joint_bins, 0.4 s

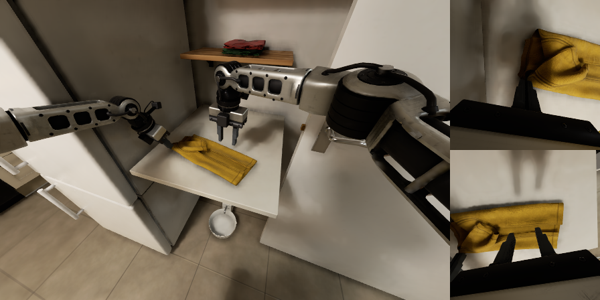R joints 98 0 -101 50 -77 86 73, 553 6 953, 2 1 -100, -40 -92 -2, 41. L joints 91 47 -102 79 -83 54 -3, 589 241 894, 34 -28 -90, -54 -84 5, 3. Torso joints 383. Base. Camera 125 3 1266, 76 2 -65, 3 -100 0

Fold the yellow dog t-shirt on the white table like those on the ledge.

132 156 126 164 126 124 147 96 129 107 127 118 133 128 124 10 127 132 128 142
